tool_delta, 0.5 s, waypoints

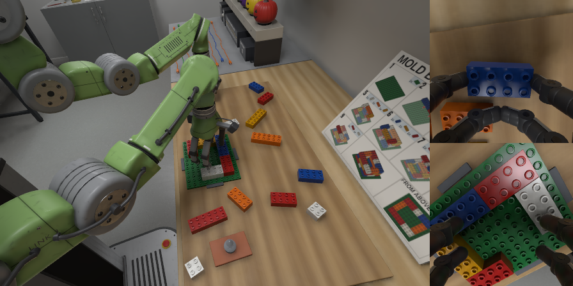R -60 491 443, -2 100 1, -41 0 -91, 77, tips 18 -46 146, 18 47 147, -18 45 147, -18 -46 147. L -80 510 778, 0 100 0, 100 0 0, 56, tips 18 34 146, 18 -38 146, -18 -5 140, -18 5 140. Base. Camera 1356, -7 72 69, 100 9 0

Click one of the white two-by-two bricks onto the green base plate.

R650521497501501611499t500500500m500500500r500500500 L421495476500500533485t500461485i500555475m500526481r500473481 B500500500
